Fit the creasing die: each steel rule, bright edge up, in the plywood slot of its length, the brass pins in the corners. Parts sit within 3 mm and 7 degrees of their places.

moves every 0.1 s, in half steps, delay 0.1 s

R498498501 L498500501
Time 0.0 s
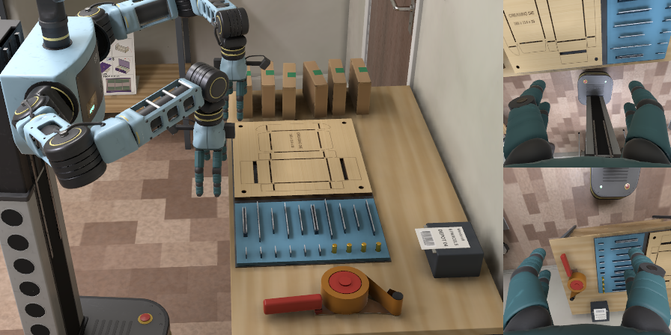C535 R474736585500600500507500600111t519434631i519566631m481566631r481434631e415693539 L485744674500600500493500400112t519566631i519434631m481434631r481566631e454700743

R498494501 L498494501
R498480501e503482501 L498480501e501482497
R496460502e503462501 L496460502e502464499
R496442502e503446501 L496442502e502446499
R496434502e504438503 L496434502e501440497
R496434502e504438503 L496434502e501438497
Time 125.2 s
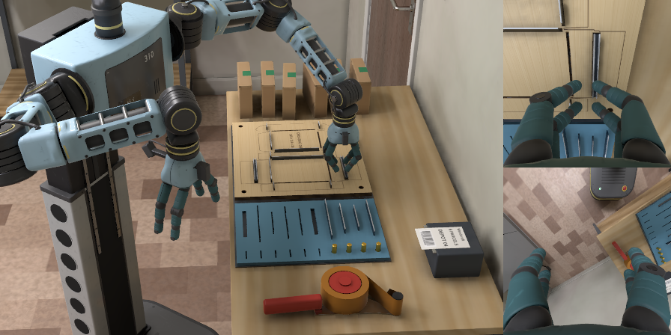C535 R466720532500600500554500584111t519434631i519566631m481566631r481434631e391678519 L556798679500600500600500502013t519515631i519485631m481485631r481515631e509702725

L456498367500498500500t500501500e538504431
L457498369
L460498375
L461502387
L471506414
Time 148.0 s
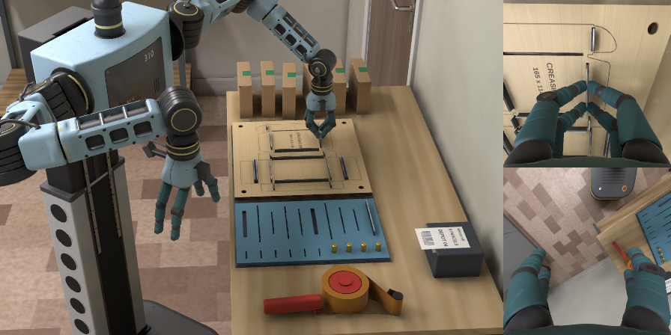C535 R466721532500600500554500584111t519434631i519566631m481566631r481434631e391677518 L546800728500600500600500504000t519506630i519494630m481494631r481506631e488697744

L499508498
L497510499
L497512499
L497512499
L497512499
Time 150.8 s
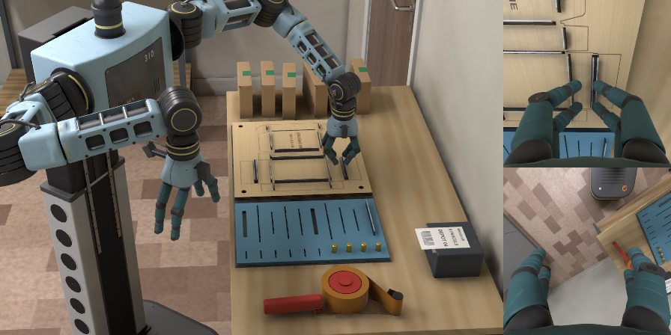C535 R466721532500600500554500584111t519434631i519566631m481566631r481434631e391677518 L558797686500600500600500504014t519515631i519485631m481485631r481515631e508701727

L537498359
L537498359
L536498362
L535500367
L530502376
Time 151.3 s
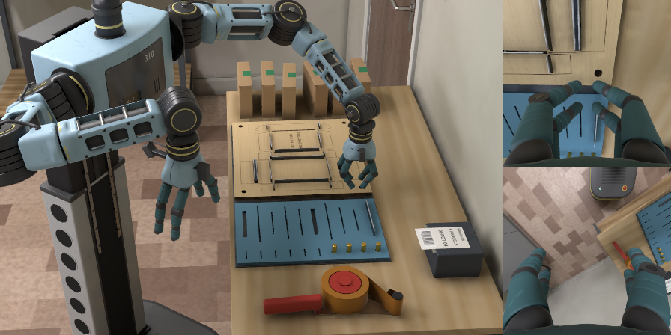C535 R466721532500600500554500584111t519434631i519566631m481566631r481434631e391677518 L566797658499600501600501504014t519515631i519485631m481485631r481515631e519705705

L523506402
L515512434
L508514464
L504516487
hold
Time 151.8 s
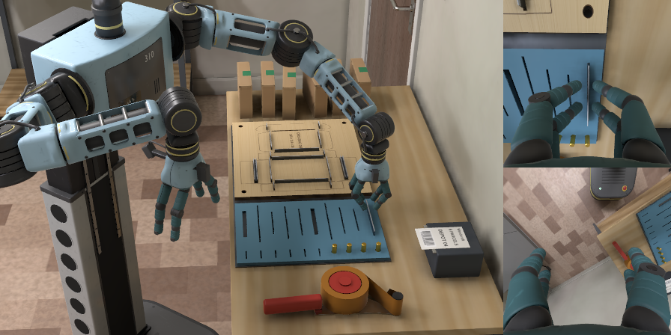C535 R466721532500600500554500584111t519434631i519566631m481566631r481434631e391677518 L571799639500600500600500504014t519515631i519485631m481485631r481515631e521709687

L498506501
hold
hold
hold
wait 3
L497498504
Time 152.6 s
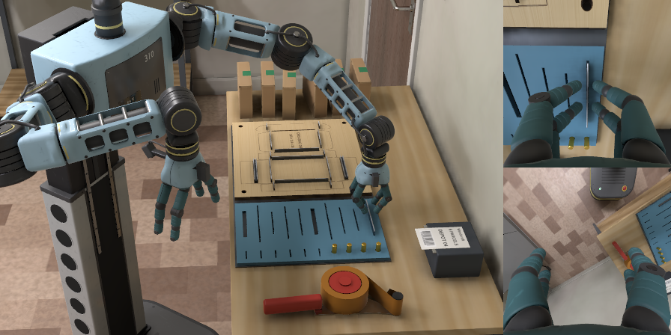C535 R466721532500600500554500584111t519434631i519566631m481566631r481434631e391677518 L571801639500600500600500504014t519515631i519485631m481485631r481515631e521711685

hold
hold
hold
L498506501
L498514501t500495500i500504501m500505500r500495500
L498518501
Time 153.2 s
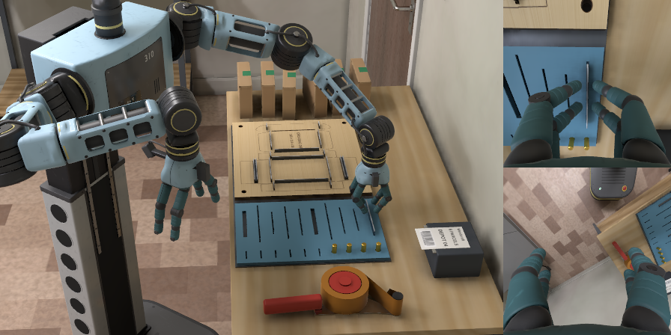C535 R466721532500600500554500584111t519434631i519566631m481566631r481434631e391677518 L571801639500600500600500504014t519515631i519485631m481485631r481515631e521711686

L499520503t500495500i500504500m500505500r500495500
L499516503t500495500i500505500m500505500r500495500
L498510501t500495500i500506500m500505500r500495500
L498506501t500495500m500505500r500495500
Lt500499500m500501500r500497500
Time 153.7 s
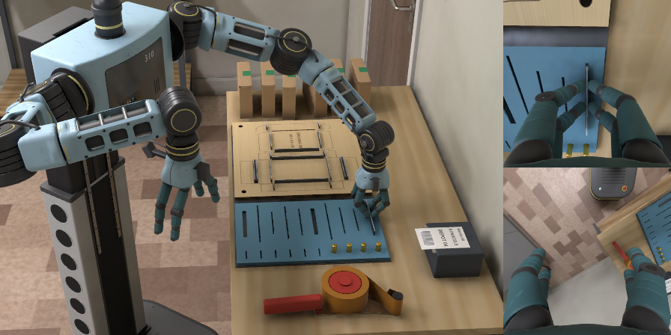C535 R466721532500600500554500584111t519434631i519566631m481566631r481434631e391677518 L571805639500600500600500504000t519508631i519491631m481492631r481508631e520713684

Lt500494497i500509495m500510495r500490495
Lt500488493i500519489m500520489r500481489
L496498502t500483490i500524484m500525484r500475484
L496494502i500523486r500477485
L496478502t500485492m500524485r500477486
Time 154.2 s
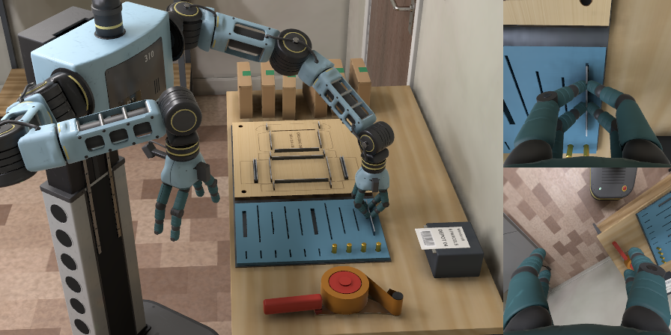C535 R466721532500600500554500584111t519434631i519566631m481566631r481434631e391677518 L571805639500600500600500504000t519505630i519493630m481494631r481506631e520713683

L496464505500502500500
L491450518500508500500
L485444540500516500500
L472454568500528500500
L462468592498540501500
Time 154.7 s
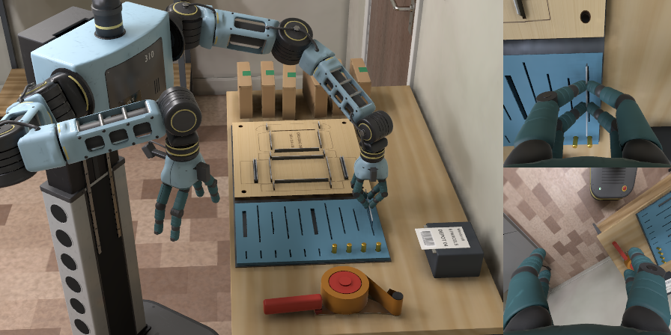C535 R466721532500600500554500584111t519434631i519566631m481566631r481434631e391677518 L570799641500600500600500500000t519505630i519493630m481494631r481506631e521709689

L456482606498546501500e482466604
L454492614501550502500e472474602
L452496615501550502500
L452498615501550502500
L454500614501550502500
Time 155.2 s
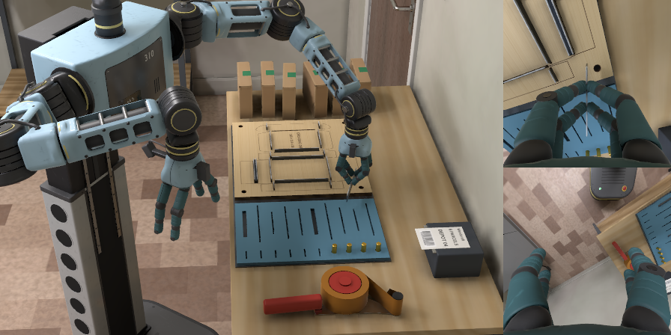C535 R466721532500600500554500584111t519434631i519566631m481566631r481434631e391677518 L562794664501600500594499467000t519505630i519493630m481494631r481506631e517702711

L454500614500550500500
L454500614500550500500
L454498614500550500500
L453498613501550502500
L453498613501550502500
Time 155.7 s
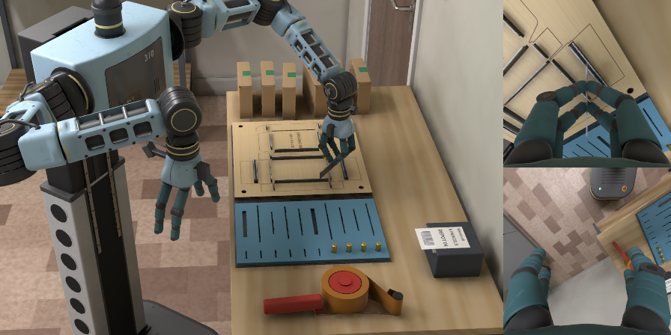C535 R466721532500600500554500584111t519434631i519566631m481566631r481434631e391677518 L553795687501600500577499436000t519505630i519493630m481494631r481506631e505700730

L453498613501550502500
L454498614500550500500
L454498614500550500500
L454498614500550500500e424492544
L453498613500550500500e425494539
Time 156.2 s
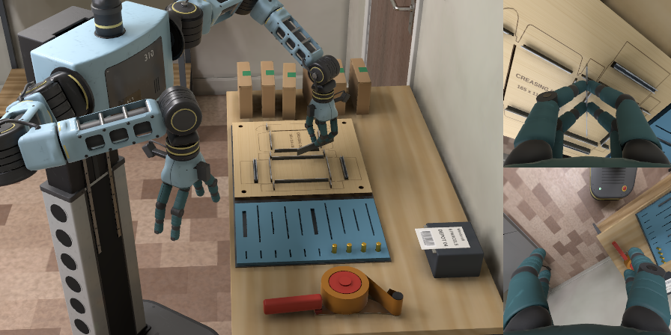C535 R466721532500600500554500584111t519434631i519566631m481566631r481434631e391677518 L544795710500600500550499414000t519505630i519493630m481494631r481506631e491698743

L453498613500550500500e425498534
L453500613503550501500
L453502610503550501500
L458506601502546499500
L464512586500538500500
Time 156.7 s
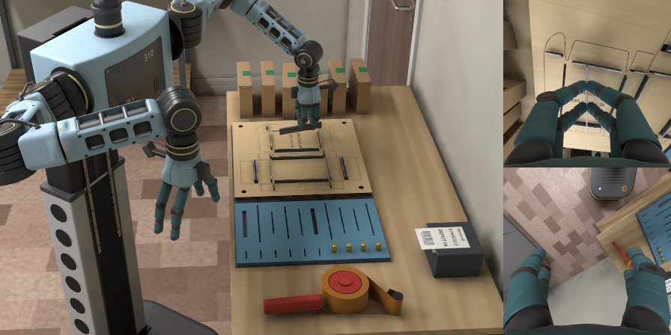C535 R466720532500600500554500584111t519434631i519566631m481566631r481434631e391677518 L535795732500600500518500402000t519505630i519493630m481494631r481506631e476696750

L476518558500526500500
L485522532
L495520512
L496518502
hold
